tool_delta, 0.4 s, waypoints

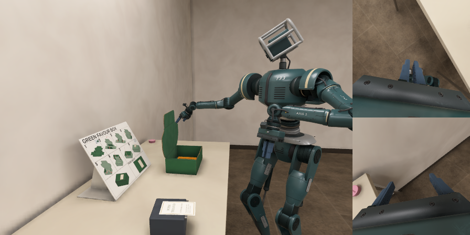R 27 350 1950, -53 70 48, 67 -1 75, 92. L 403 345 954, -23 97 -12, -46 1 89, 10. Base. Camera 1266, -1 16 99, 100 4 0

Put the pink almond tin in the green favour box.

R500500500500500500500 L500500500500500500501 B460433629
